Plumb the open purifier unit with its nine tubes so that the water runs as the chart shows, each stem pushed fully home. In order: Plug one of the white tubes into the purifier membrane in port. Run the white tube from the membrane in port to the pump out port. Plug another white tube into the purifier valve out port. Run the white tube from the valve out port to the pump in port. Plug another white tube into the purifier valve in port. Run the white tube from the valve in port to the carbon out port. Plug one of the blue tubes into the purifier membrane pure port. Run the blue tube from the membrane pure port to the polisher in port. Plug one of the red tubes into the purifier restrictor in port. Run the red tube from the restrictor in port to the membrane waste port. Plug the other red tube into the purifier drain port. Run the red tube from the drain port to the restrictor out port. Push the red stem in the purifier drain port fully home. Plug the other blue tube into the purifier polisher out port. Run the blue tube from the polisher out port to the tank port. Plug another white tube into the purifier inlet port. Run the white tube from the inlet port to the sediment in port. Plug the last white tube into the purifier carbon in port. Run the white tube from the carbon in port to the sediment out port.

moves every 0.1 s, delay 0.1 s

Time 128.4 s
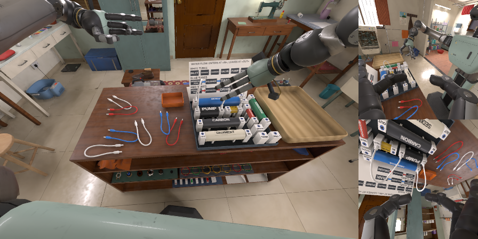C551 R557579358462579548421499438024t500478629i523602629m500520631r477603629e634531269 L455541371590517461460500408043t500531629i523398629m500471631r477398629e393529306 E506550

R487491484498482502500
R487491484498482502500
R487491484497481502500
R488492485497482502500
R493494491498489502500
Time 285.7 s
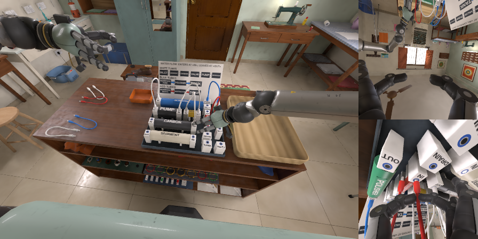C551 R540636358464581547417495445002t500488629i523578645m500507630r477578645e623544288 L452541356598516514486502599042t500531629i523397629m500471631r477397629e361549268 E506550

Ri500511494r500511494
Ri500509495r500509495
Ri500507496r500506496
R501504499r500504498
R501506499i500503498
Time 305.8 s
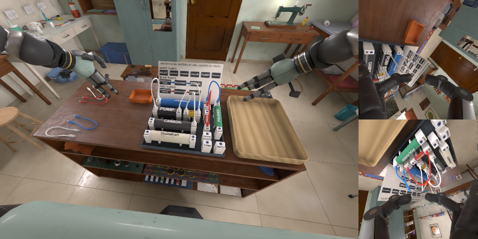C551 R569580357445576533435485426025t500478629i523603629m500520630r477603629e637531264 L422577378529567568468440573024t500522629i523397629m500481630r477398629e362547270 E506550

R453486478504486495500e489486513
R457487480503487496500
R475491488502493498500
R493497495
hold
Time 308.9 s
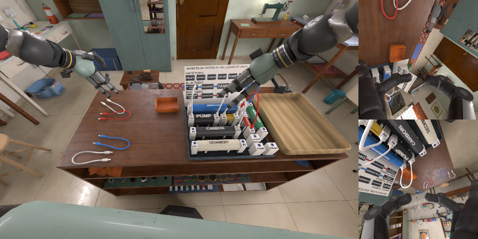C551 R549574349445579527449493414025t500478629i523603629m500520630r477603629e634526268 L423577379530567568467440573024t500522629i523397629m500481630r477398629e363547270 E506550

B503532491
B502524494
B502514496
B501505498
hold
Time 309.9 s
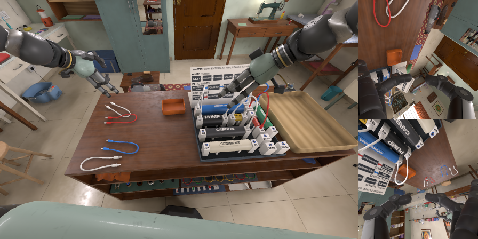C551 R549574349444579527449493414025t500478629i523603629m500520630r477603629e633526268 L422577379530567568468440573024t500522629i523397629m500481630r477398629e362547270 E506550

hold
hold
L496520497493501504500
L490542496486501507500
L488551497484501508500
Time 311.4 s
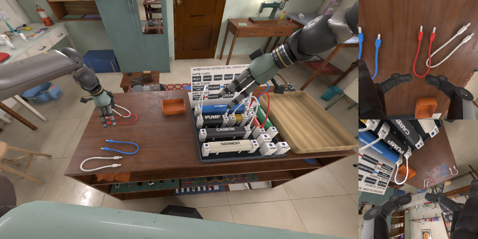C551 R549575348444579527449493414025t500478629i523603629m500520630r477603629e633526268 L409635374506599512484489598024t500522629i523397629m500481630r477398629e379548298 E506550

hold
hold
hold
hold
L500499500
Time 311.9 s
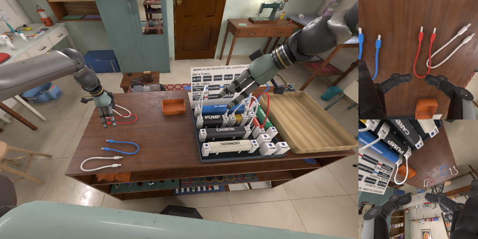C551 R549575349444579527449493414025t500478629i523603629m500520630r477603629e633526268 L409635374506599512484489598024t500522629i523397629m500481630r477398629e379548298 E506550

hold
hold
hold
L516517500495497501500e519502519
L529535502491495503500e536506534
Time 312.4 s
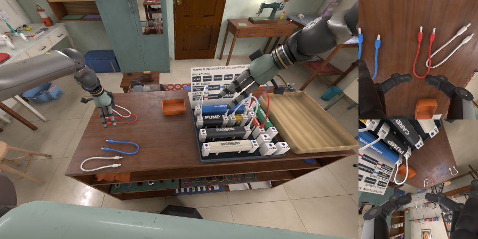C551 R549574349444579527449493414025t500478629i523603629m500520630r477603629e634526269 L414640375505600508481493598024t500522629i523397629m500481630r477398629e382548302 E506550

L533541503490495503500e544514536
L528537502491496502500e540517531
L521534500493497502500
L512530499496498501500
L505524498
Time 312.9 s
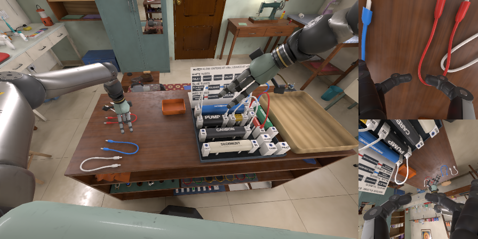C551 R549574348444579527449493414025t500478629i523603629m500520630r477603629e633526268 L424659375501600494476506597024t500522629i523397629m500481630r477398629e401556315 E506550

L501518499
L499514499
L500510499
L500505499
hold
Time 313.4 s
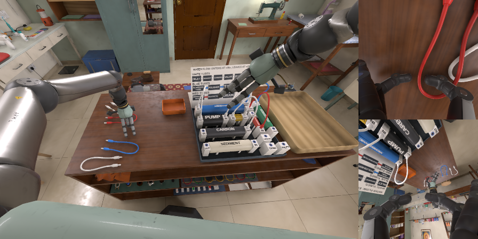C551 R549574348444579527449493414025t500478629i523603629m500520630r477603629e633526268 L424664376501600495475505597023t500521627i523397629m500481630r477398629e403560316 E506550

Lt500500502
hold
Lm500501500
L501501498t500497502m500504501
Lt500497502
L500501498t500497501m500505500
L500501498t500497501m500505500
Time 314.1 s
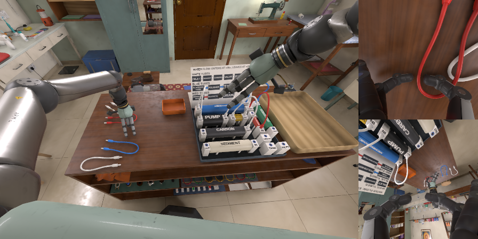C551 R549574349444579527449493414025t500478629i523603629m500520630r477603629e633526268 L424664376501600495475505597016t500518628i523397629m500484631r477398629e403560316 E506550

Lt500497501m500505500
Lm500505500
Lt500497501m500505500
L500500497t500497501m500505500
Lt500497501m500505500
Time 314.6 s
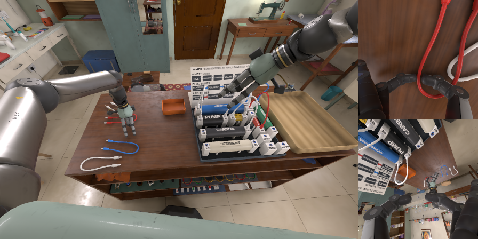C551 R549574349444579527449493414025t500478629i523603629m500520630r477603629e633526268 L424664376501600495476505597005t500514628i523397629m500492631r477398629e403560316 E506550

L500499498t500496501m500505500
L500498498m500506500
L500497498t500495500m500506499
Lt500498499m500504498
Lt500494497i500502502m500509494r500502502
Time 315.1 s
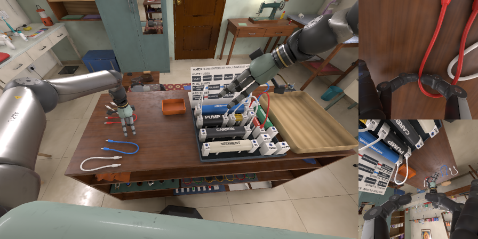C551 R549574348444579527449493414025t500478629i523603629m500520630r477603629e633526268 L424663376501600495476505597003t500513630i523397629m500493633r477398629e403560316 E506550

Lt500491494i500505505m500514490r500504504
Lt500490494i500508506m500515489r500506505
Li500507506m500515490r500506505
Li500506505r500506505
L499498498i500507505r500506505
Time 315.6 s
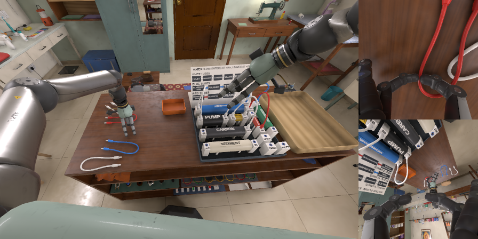C551 R549574348444579527449493414025t500478629i523603629m500520630r477603629e633526268 L424663376501600495476505597000t500512629i523406636m500494632r477405635e403560316 E506550

Lr500507505
Lr500507504
Li500504503r500507504
Li500505503r500507504
Li500504502r500507504
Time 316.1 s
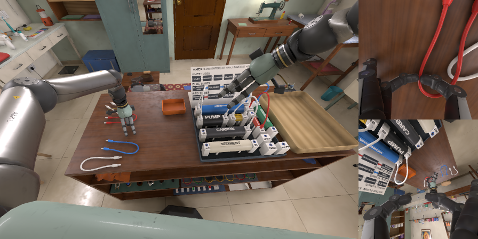C551 R549574348444579527449493414025t500478629i523603629m500520630r477603629e633526268 L424663376501600495476506597000t500512629i523413641m500494632r477414641e402560316 E506550

L500496499i500501500r500507504
L500489499i500502501
L499481499501500500500i500504502r500504502
L500474498502500500500i500505503r500503501
L500466498504500499500i500504502
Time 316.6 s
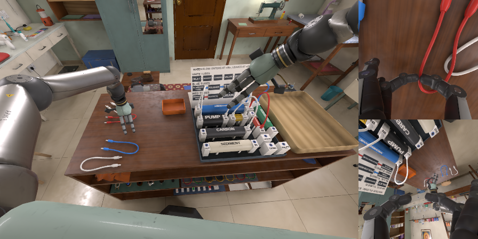C551 R549574348444579526449493414025t500478629i523603629m500520630r477603629e633526268 L424654375501600497476503597000t500512629i523417643m500494632r477421645e399556314 E506550

L500459498506500498500i500503501r500502501
L499452498509499497500
L500448498512499496500i500502501
L500445497513498495500i500503501
L500445497513497495500e473484473
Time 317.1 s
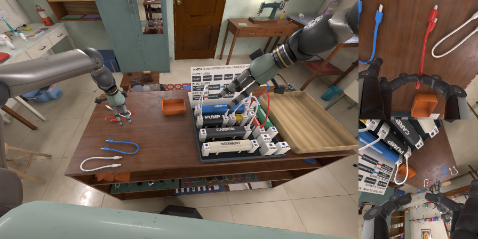C551 R549574348444579526449493414025t500478629i523603629m500520630r477603629e633526268 L424627375508598518473485595000t500512630i523421645m500494632r477422645e383546302 E506550

L500445498512496494500e477485474
L500446498511495493500e480488475
L502447498511495491500e482493476
L503449498511495489500e483494475
L505450497510496488500e484498476
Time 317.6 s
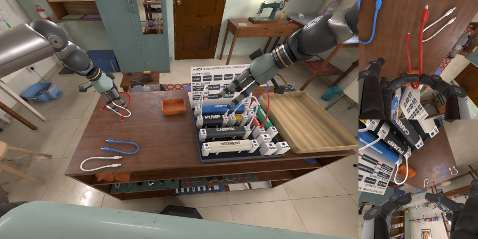C551 R549574349444579526449493414025t500478629i523603629m500520630r477603629e633526268 L425598375521589540461470587000t500512630i523423645m500494631r477422645e371540287 E506550

L506451496510496487500e486500477
L509454495510497485500
L512458495509498484500
L517462494507500484500
L521466493505503483500
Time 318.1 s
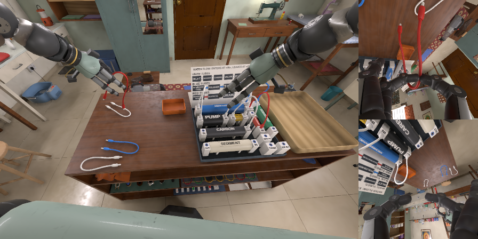C551 R549574349444579527449493414025t500478629i523603629m500520630r477603629e633526268 L433574373542573554449470580000t500512630i523423645m500494631r477422645e365541275 E506550

L524468492504505482500
L525470492504505482500
L527472492504505482500
L529474491503507483500
L533479490502509484500
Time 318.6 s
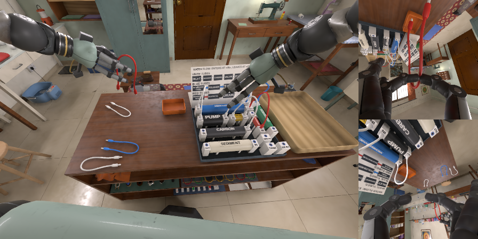C551 R549574349444579527449493414025t500478629i523603629m500520630r477603629e633526268 L448559370568551552450481584000t500512630i523423645m500494631r477422645e362544270 E506550

L539484489500510485500
R488499501500499501500 L545490488499512486500
R467499503499496502500 L548493487499514487500e506500516
R451499505498495503500 L549495487498514487500e509499520
R445498507498495503500 L549496487498514487500
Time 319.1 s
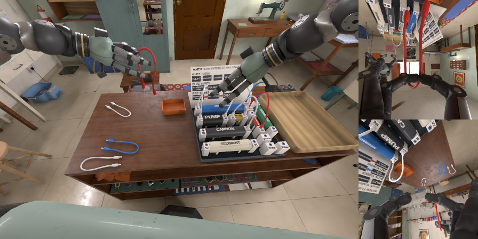C551 R533574351441577522454489412025t500478629i523603629m500520630r477603629e628524276 L474554363589532532468494594000t500512629i523423645m500494631r477422645e364545276 E506550

R446498506498494504500 L549496487498514487500
R447498505498494504500 L550495486498514487500
R460498503499496503500e476497523 L539496488499511490500t500492495
R483499500 L518498494500505495500
hold
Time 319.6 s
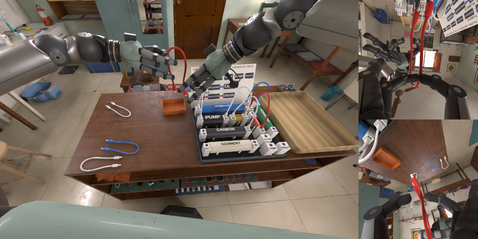C551 R513574353436576515461485409025t500478629i523603629m500520630r477603629e615523289 L492553358597518515485500599000t500512629i523423645m500495631r477422645e371548287 E506550

R502498497 L501498497
hold
hold
hold
R501500500 L501501500
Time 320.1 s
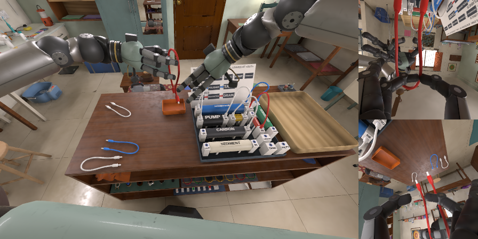C551 R514573353436575515461485409025t500478629i523603629m500520630r477603629e615523289 L492553359597517515485500599000t500512629i523423645m500495631r477422645e371548288 E506550

hold
L501499499
hold
hold
hold
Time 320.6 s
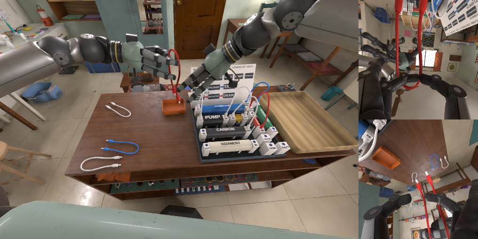C551 R514573353436575515461485409025t500478629i523603629m500520630r477603629e615523289 L492553359597518515485500599000t500512629i523423645m500495631r477422645e371549288 E506550

hold
hold
hold
hold
hold
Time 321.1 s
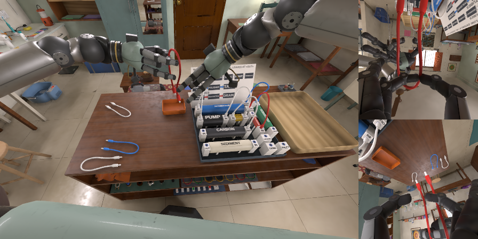C551 R514573353436575515461485409025t500478629i523603629m500520630r477603629e615523289 L492553359597518515485500599000t500512629i523423645m500495631r477422645e371549288 E506550

hold
hold
hold
hold
hold
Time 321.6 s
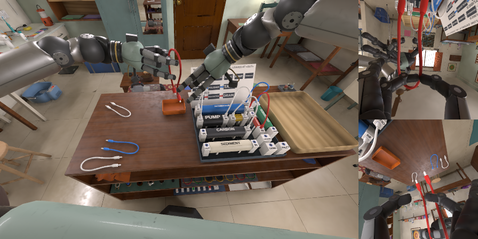C551 R514573353436575515461485409025t500478629i523603629m500520630r477603629e615523289 L492553359597518515485500599000t500512629i523423645m500495631r477422645e371549288 E506550

R501500506500492500500
R501500513500484500500
R501499516500482500500
R500499515500482500500
R500499514500482500500
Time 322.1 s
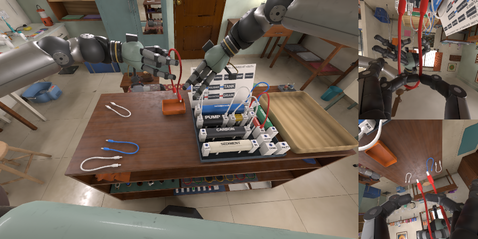C551 R514574360434575496489485402025t500478629i523603629m500520630r477603629e606521295 L492553359597518515485500599000t500512629i523423645m500495631r477422645e371549288 E506550

R500499513500483500500
R501499508500489500500
hold
hold
hold
